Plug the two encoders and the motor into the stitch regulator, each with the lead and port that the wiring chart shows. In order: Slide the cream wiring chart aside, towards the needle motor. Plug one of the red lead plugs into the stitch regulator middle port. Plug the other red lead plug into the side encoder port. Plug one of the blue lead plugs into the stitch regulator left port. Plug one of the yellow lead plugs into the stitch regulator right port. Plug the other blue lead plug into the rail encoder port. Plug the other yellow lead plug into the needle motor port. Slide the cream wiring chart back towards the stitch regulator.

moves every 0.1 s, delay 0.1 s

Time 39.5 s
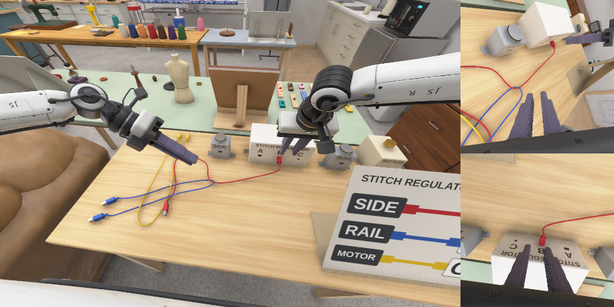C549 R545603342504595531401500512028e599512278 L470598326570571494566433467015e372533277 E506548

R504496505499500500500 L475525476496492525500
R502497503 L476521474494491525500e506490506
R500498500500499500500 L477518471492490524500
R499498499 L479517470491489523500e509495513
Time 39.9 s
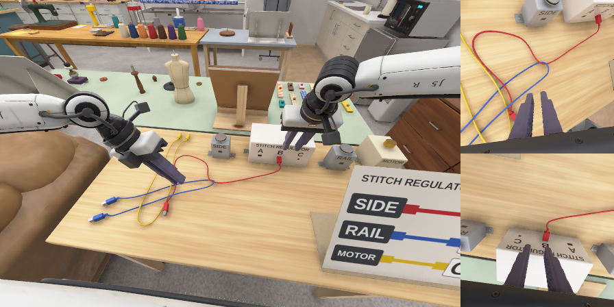C549 R547601344504595530401500511028e599512278 L459609316540592497589460478015e373527276 E506548

R498499497 L480516469490488522500
R497500496499500500500 L482516471490488519500
R497500496499499500500 L484517476491490516500
R498499496 L489514484493493511500e512504514
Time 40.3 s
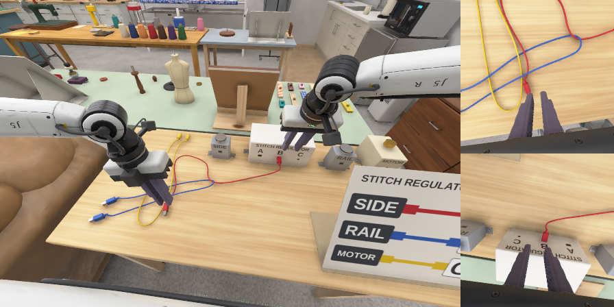C549 R546600343503595530401500510028e599512277 L450616303510599489599489498015e378525282 E506548

R499499497 L495507493496496505500
R499499498
L500500500500500500500
hold
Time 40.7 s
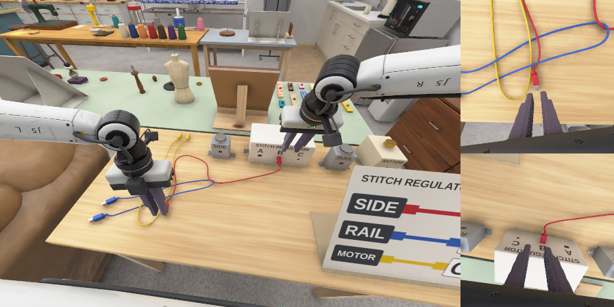C549 R546600342503595530400500510028e599512277 L447620299501598483600500506015e381526286 E506548

hold
L501509499500499500500
L501518499500497500500
L500519500
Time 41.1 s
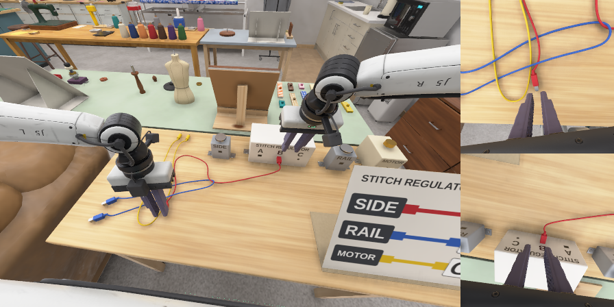C549 R546600342503595530400500510028e599512277 L447623298501598483600500507015e381527286 E506548

L500515500e500511502
L500511500e499512501
L500506501e498510500
L500503501
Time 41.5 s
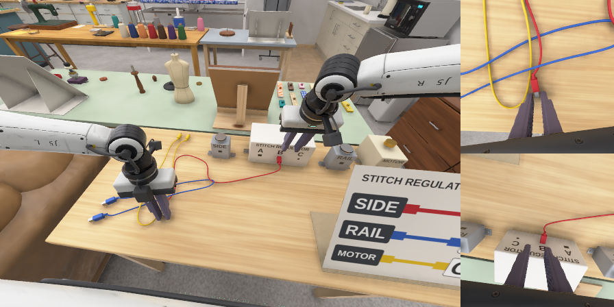C549 R546600342503595530400500510028e599512277 L447629298501598483600500508015e382531288 E506548

L500501500
hold
hold
R500500500499500500510 L500501500500500500485
hold
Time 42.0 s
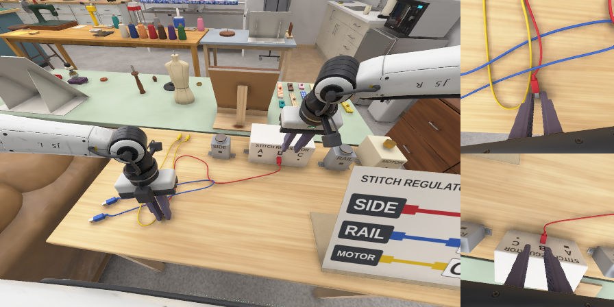C549 R546600342503595530400500510028e599512277 L447629298501598483600500508015e381533288 E506548

hold
hold
hold
hold
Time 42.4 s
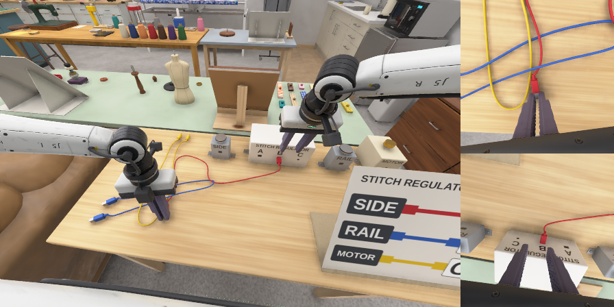C549 R546600342503596529400500510038e599512277 L447630299501599483600500508007e381533288 E506548

R499498499 L500498500
R496486495501500500500 L501484504499495502500
R491474490502501501500 L502470511497490505500
R484473488502502502500 L502466519495484508500
R479479489502502502500 L501470525494480509500
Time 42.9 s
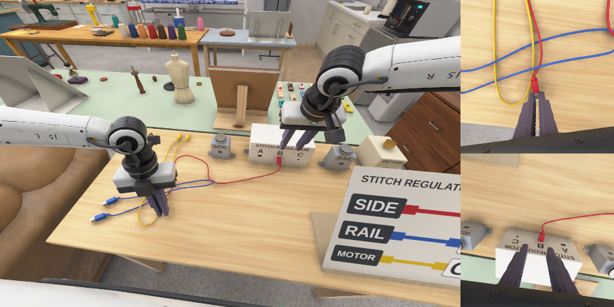C549 R544594339503595530401500510038e600509276 L448623301499598481599504515007e382530288 E506548

R476486493502502502500 L501477529492477509500
R476492495502502502500 L502484530491476509500e527492519
R477498496502502503500 L503491529491476509500
R478502497503503503500e487495505 L504494528491477508500
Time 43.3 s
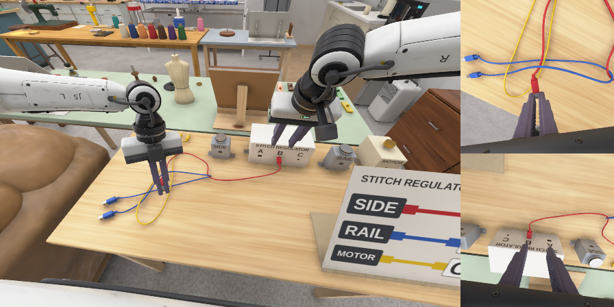C549 R534588336501594534401496513038e596505276 L449612313494595468587520546007e392525295 E506548

R479505498503503503500 L505497526490477507500
R481506497503502502500 L506499525490476506500
R484507497503502503500 L508500522490476505500
R487507496503503503500 L510501519490476504500
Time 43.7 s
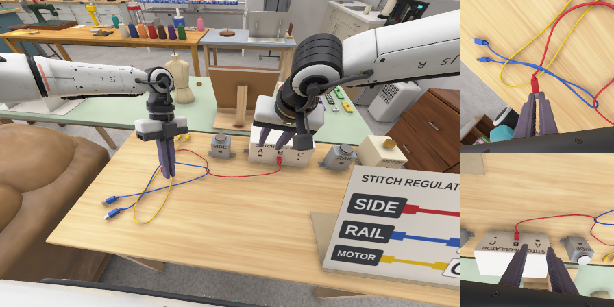C549 R525589335499593538402492517038e590503279 L451610324499588452563538568007e404528303 E506548

R490508495504503503500 L513501515489476503500
R492508494504503503500 L515501512489476502500
R495508493504504503500 L518501508489476501500
R497507492504504503500 L520500506488476501500
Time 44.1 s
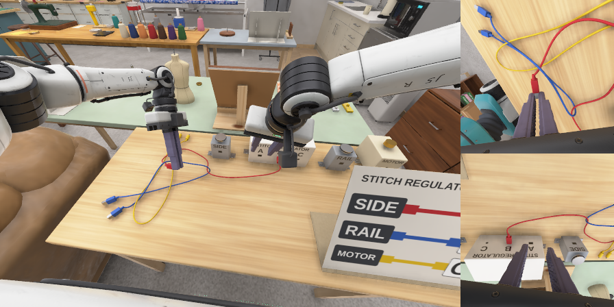C549 R520592333497590543403487521038e588504280 L457610331514579440533553578007e414536307 E506548

R498506492504504503500 L523499504488476500500
R498504493505504503500 L526497503489476498500
R496501494505505503500e496497500 L528495504489475497500
R493498494506506504500e492495501 L529493506489475497500
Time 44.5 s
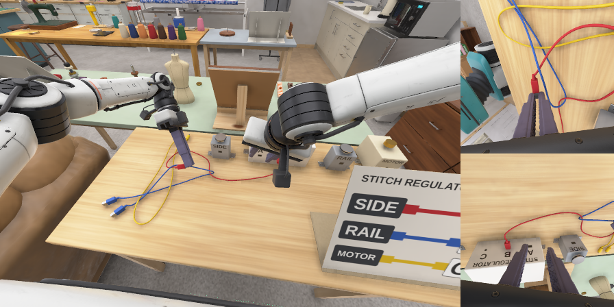C549 R519595329496587549405481526038e588504280 L467610332537567436505567574007e416543308 E506548

R487494497506506504500 L532489509489475496500
R482490500507506504500 L534485513490475495500
R475487504507507504500 L535482519490475494500
R470485508508508504500 L535479524491475493500
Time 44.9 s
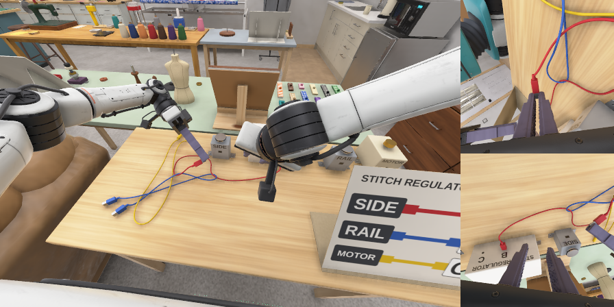C549 R514592328496581558409472532038e582502282 L481605336563555445483579559007e412545307 E506548

R466486513508508504500 L534478527492476493500
R465490516508507504500 L531477528493478493500
R472498520506506503500 L524481525494482494500
R481506521505504502500 L516487519496487496500
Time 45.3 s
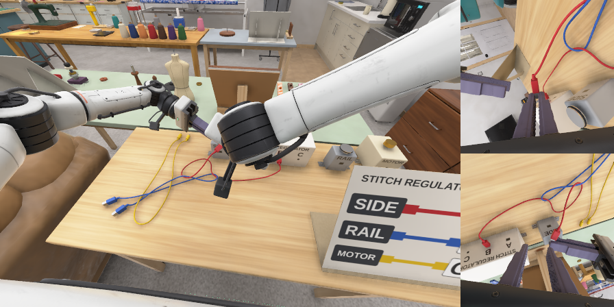C549 R498587334499573568416462539038e564504287 L497595349585540467473588538007e409546305 E506548

R490513520503502501500 L509494510498493498500
R497516518
R500515514
R500512511e498506503
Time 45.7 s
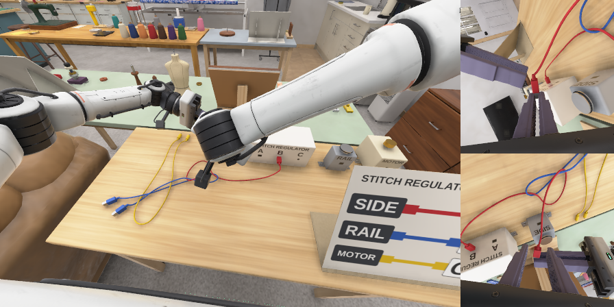C549 R494592342501571570418460541038e560508290 L500592352589537474472590533007e408546305 E506548

R500509509
R500505506
R500503503
hold
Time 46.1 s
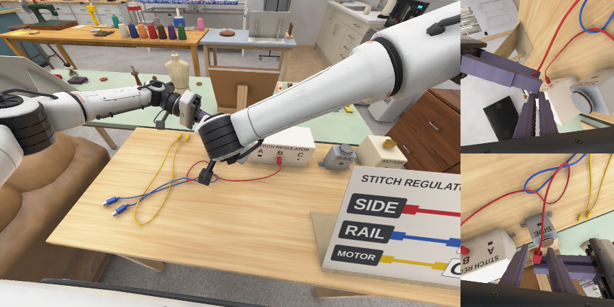C549 R494596346500571570418460541038e559510291 L500593352589537474472590534007e408546305 E506548

hold
hold
R501499502
R502499503
R501499503
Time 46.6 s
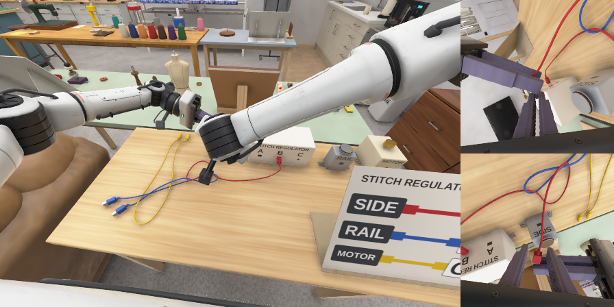C549 R494596347500571570418460540038e559511291 L500593352589537474472590534007e408546305 E506548

hold
hold
hold
R500500500500500500462
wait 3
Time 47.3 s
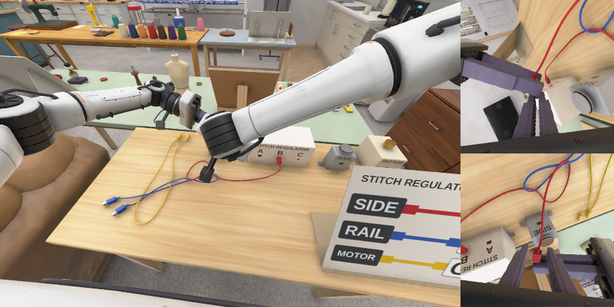C549 R495596347500571570418460540038e559511291 L500593352589537474472590534007e408546305 E506548

hold
hold
hold
hold
L500500500500500500520
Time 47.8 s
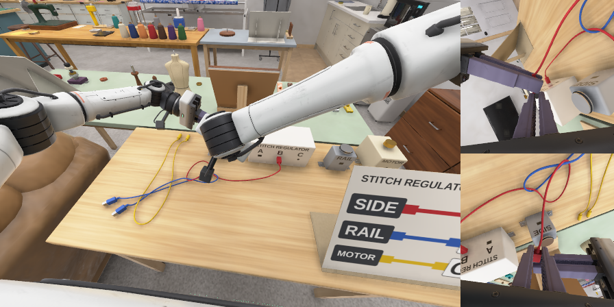C549 R495596348500571570418460541015e559511291 L500593352589537474472590534007e408546305 E506548

hold
hold
hold
hold
hold
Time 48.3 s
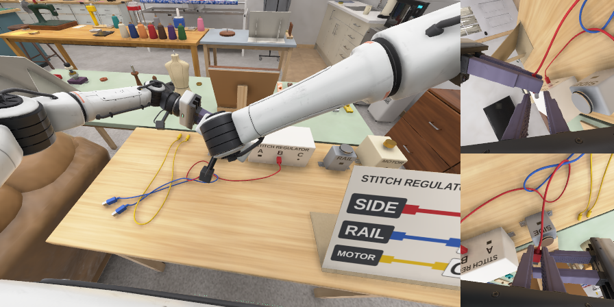C549 R495596347500571570418460540015e559511291 L500593352589537474472590534027e408546305 E506548

L495498501
L487494503
L480491506
L476490507
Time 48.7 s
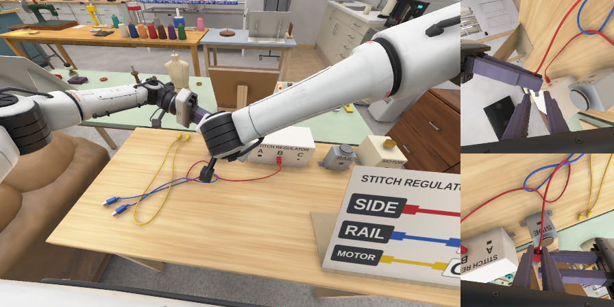C549 R495596347500571570418460540015e559511291 L496591353589537474472590534027e407546305 E506548

L481492505
L491496502
hold
hold
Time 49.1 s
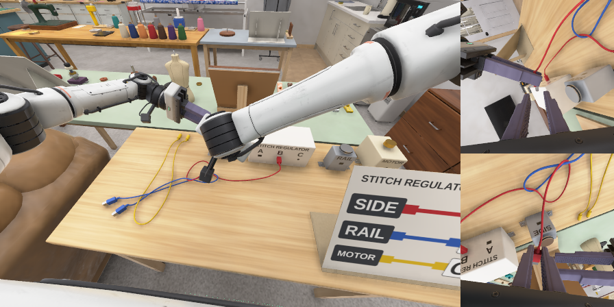C549 R495596348500571570418460541015e559511291 L490588355589537474472590534027e405545304 E506548

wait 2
B500500505
B500500519
L499500500 B500500537
R498500499 L497500500 B500500550
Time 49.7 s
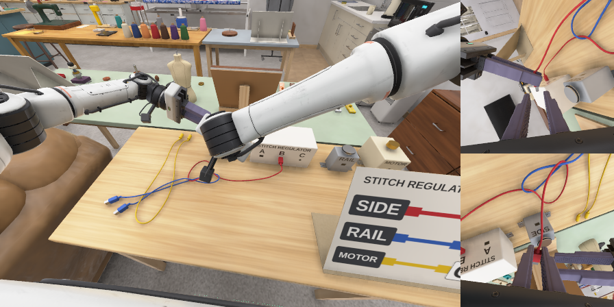C549 R494596348500571570418460540015e559511291 L490588355589537474472590534027e405545304 E506548

B500500553
B500500546
L501500500 B500500532
R501500500500500501500
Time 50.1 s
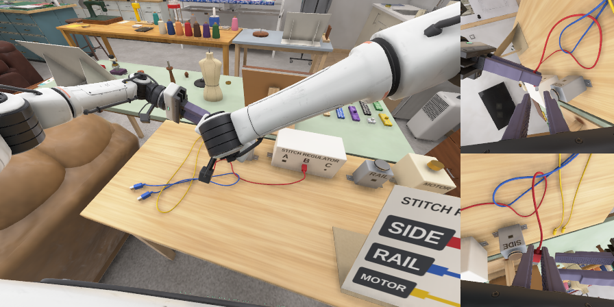C549 R494596347500571570418460541015e558511292 L490588355589537474472590534027e404545303 E506548

R502500501 L502500500
hold
L501500500
hold
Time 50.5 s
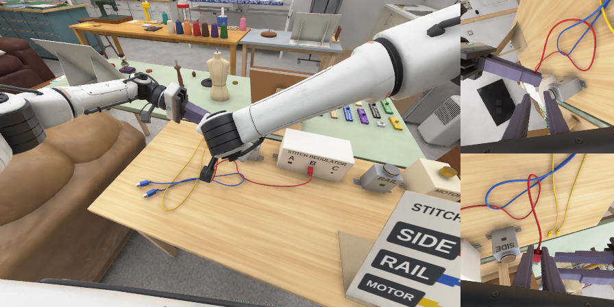C549 R495596348500571570418459541015e559511291 L490588355589537474472590534027e405545304 E506548

hold
hold
R513513498495497495500
R526527496490494490500
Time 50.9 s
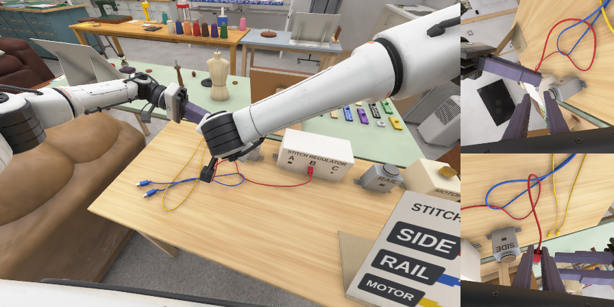C549 R495596347500571570418460541015e560511291 L490588355589537474472590534027e405545304 E506548

R532534491486492487500
R531535487484492485500
R522534496485494486500
R513532507488495488500
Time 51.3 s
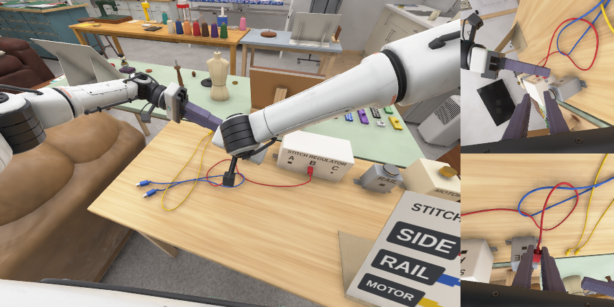C549 R507609344507583556409483537015e564513292 L490588355589537474472590534027e405545304 E506548

R510526508492497492500
R510520503497498496500
R507511500499499498500
hold
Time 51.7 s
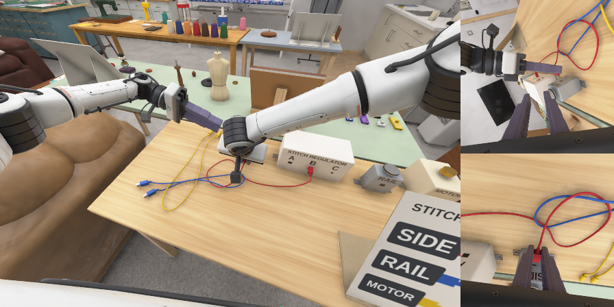C549 R512621346515588545406499533015e561520294 L490588355589537474472590534027e405545304 E506548

hold
hold
R501499504
R502499508
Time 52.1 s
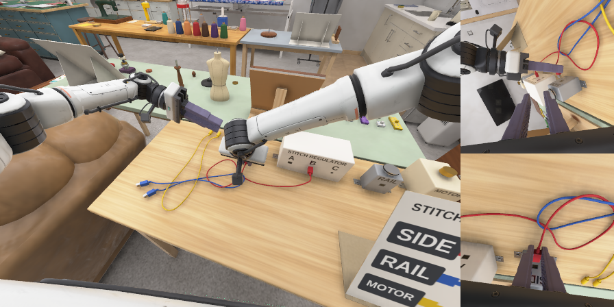C549 R513622346516588545406500533015e561521294 L490588355589537474472590534027e405545304 E506548

R502500507
R501500505
R501499505
R502499505
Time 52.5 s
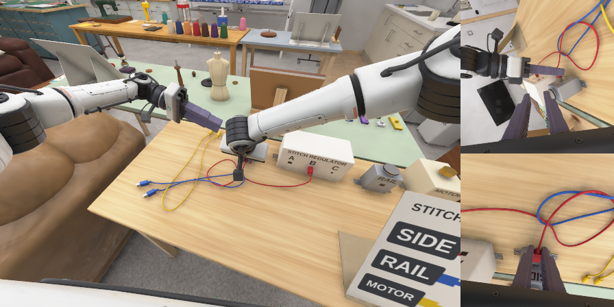C549 R514622349516588545406500533015e561522294 L490588355589537474472590534027e405545304 E506548

R502500505
R502499507
R502499506
hold
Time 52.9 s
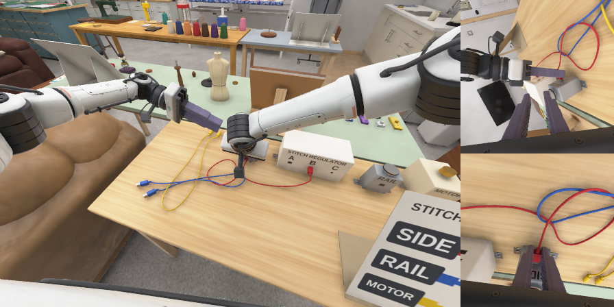C549 R514622350516588544406500533015e562522295 L490588355589537474472590534027e405545304 E506548

hold
R502499505
R502499507
R503499509
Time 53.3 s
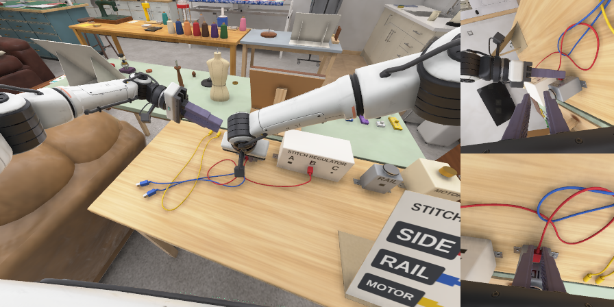C549 R514622351516588544406500533015e562522295 L490588355589537474472590534027e405545304 E506548

R503499511
R504499512
R504499512
R503499509
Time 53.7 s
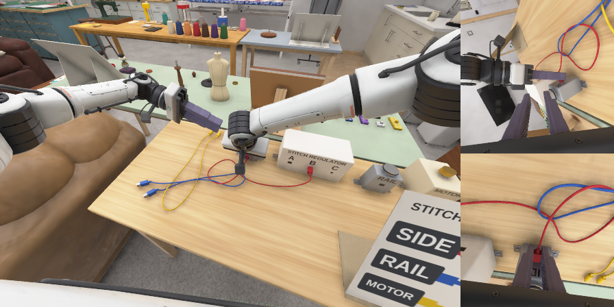C549 R515622352516589543406501533015e562523295 L490588355589537474472590534027e405545304 E506548

hold
hold
R501499505
R500499501
R499499499
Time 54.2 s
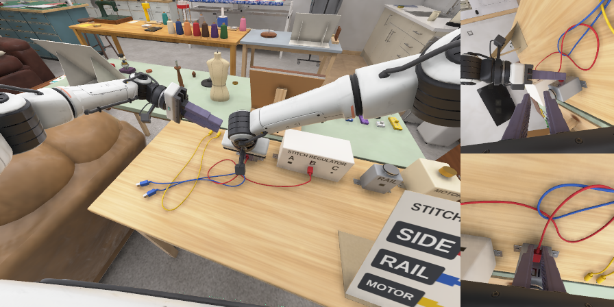C549 R515622352516588544406500533015e562523295 L490588355589537474472590534027e405545304 E506548

R499499498
R499499497
hold
hold
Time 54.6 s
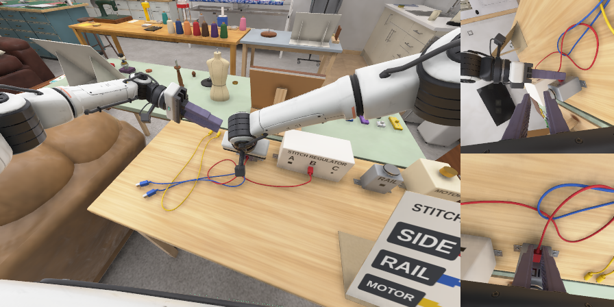C549 R515622352516588545406500533015e562523294 L490588355589537474472590534027e405545304 E506548

R499499497500500500513
hold
hold
hold
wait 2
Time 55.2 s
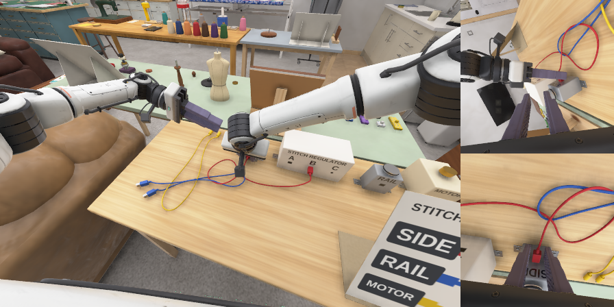C549 R514621351516588545406500533028e562522295 L490588355589537474472590534027e405545304 E506548

R499495498 L491497500501501501500
R498484494 L476490500502502503500
R499475490 L461489494505504507500
R501471487e508477492 L453494484509507511500
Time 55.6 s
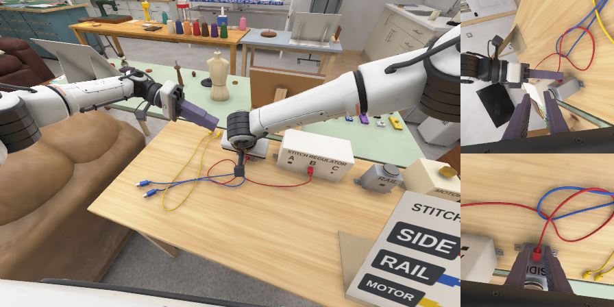C549 R514617349516588545406500533028e563518293 L483586355587541473470588536027e401541302 E506548

R501472488499499500500e508478492 L450504474512509515500
R496474492498498501500e507483493 L451512466513510517500
R492479497497497501500 L453517462513511519500
R491485503496496501500 L454519462513511520500
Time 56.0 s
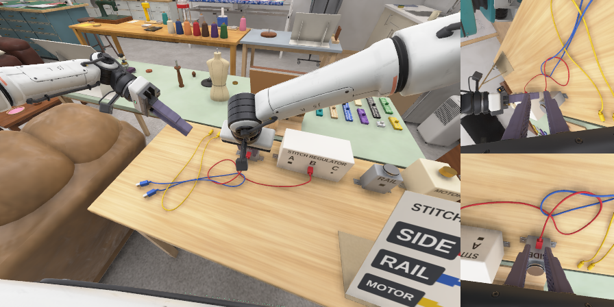C549 R514606345514588545405500531028e565511291 L464587345574561472459574553027e389533294 E506548

R495489505496496501500 L454518463514510521500
R500490503497496501500 L454518463514509521500
R507488498497496501500 L455521464513508520500
R512487493497496500500 L457527466511506518500
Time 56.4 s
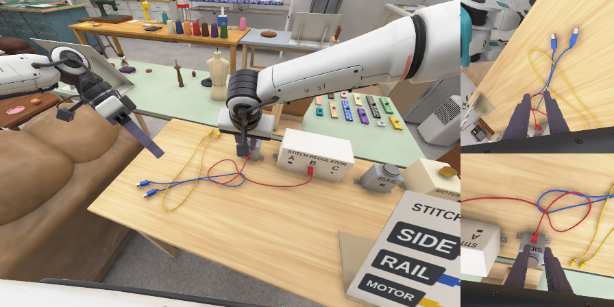C549 R511601346510591541403500526028e567510290 L444595329549585480450546573027e374527278 E506548

R516488489497497500500 L465533473509505515500
R517490486497497501500 L474538481506504511500
R516491486497497501500 L483538487504502508500
R511493490 L490534493502501505500
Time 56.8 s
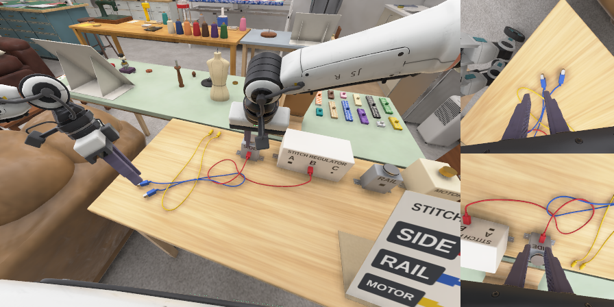C549 R518595342507593537402500520028e576507286 L428609318528596490448523582027e366532264 E506548

R506496493499499500500 L494524496501501502500
R503498497
R502498499499500499500
hold
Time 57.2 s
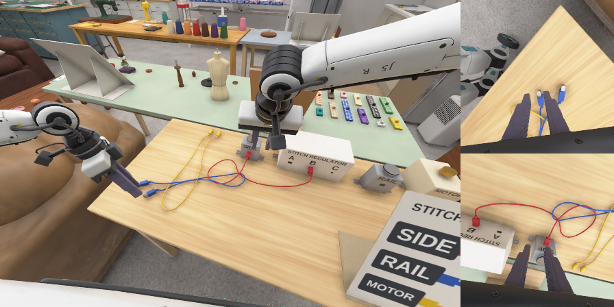C549 R521593339506593536402499518028e581505284 L425619315524597492448519583027e365534263 E506548

R500500500 L500500500
hold
hold
L500510500
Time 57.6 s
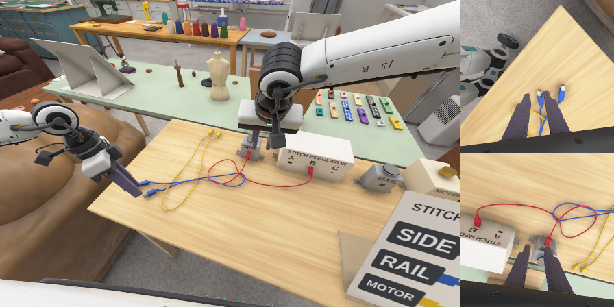C549 R521593338507593535402500518028e581505284 L425619315524597492448519583027e365534263 E506548

L499518501500501500500
L499519501
L500515501
L500511500
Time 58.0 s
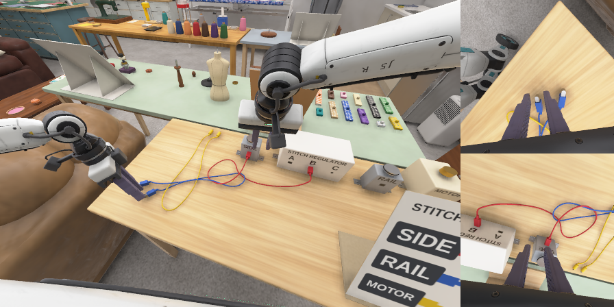C549 R521593338507593535402500518028e581505284 L425626315523597492449519584027e365535265 E506548

L500506500
L500502500
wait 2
R500500500500500500510 L500500500500500500473
hold
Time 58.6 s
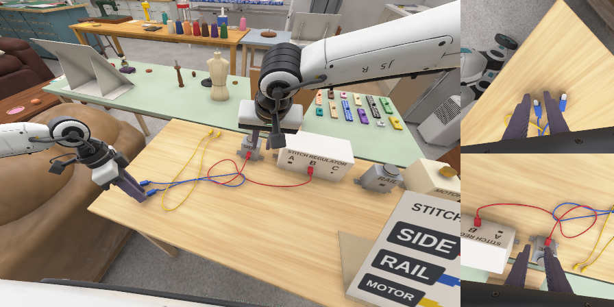C549 R521593338507593535402500518028e581505284 L425628316523597492449519584027e366536266 E506548

hold
hold
hold
hold
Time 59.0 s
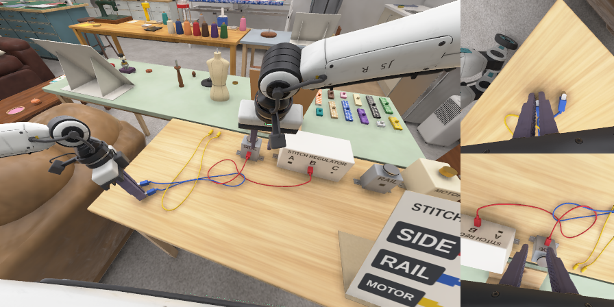C549 R521593338507593535402500518038e581505284 L425628316523597492449519584007e366536266 E506548

R499492497500500501500 L503492503502501500500
R498478493 L507478507505505500500
R496469491499500501500 L513472515509510498500
R492470492498499502500e501487492 L519480523513514497500
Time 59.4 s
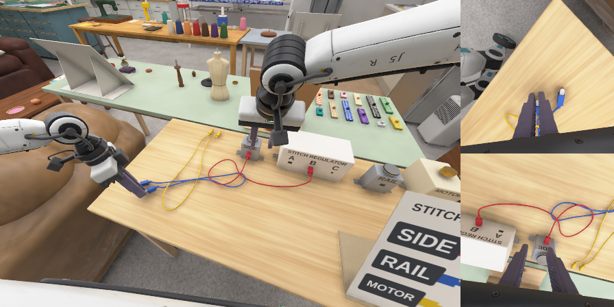C549 R521588337506593535402499518038e582503283 L427624317523597495452516586007e365535265 E506548

R491478495497499504500e501491494 L523491528516518495500
R493486499497499505500e504498497 L525501527517520493500
R498492501496499505500 L529505523517520492500
R504498503495499506500 L532505518517520491500
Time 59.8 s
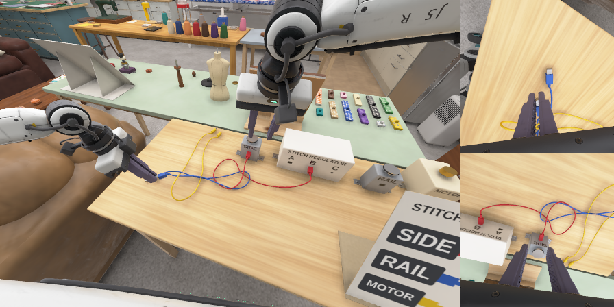C549 R517578335501595532402495517038e583500280 L436619328531595509476499597007e367534268 E506548

R509502505494498508500 L537502512516520490500
R512503505493497510500 L541498507514521489500
R513504506492496511500 L545493505513521488500
R511504506491495512500 L548488505512521488500
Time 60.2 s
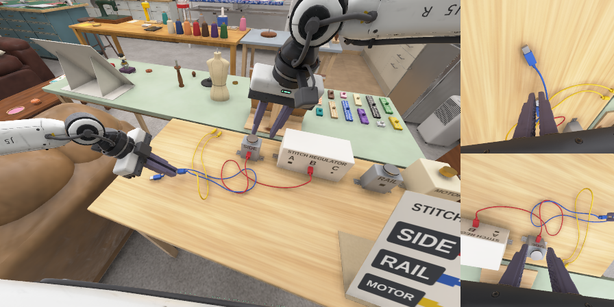C549 R521578336489597523402485515038e591505279 L452620333548586517505478597007e369537272 E506548

R506503505490495514500 L550483505511522488500
R500502504489494515500 L552477507510522487500
R494501503489493515500 L552473509509522486500
R489500501489492515500 L552471511509522486500e525511529
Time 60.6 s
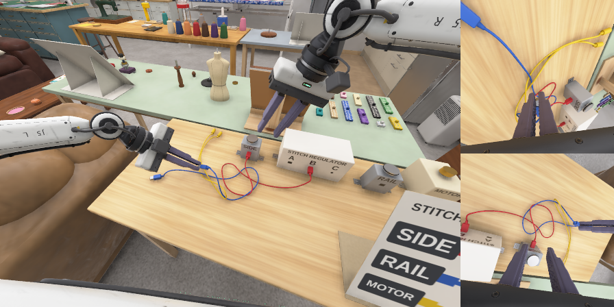C549 R523579339467594507406467511038e598516280 L474613335568572511530459586007e374541280 E506548

R484501500489491515500 L549470512508522487500e530513530
R481504498490491514500 L544471512506520488500e533515529
R479509496492492511500 L536477510504516490500
R478514494493494509500 L527483507504513492500
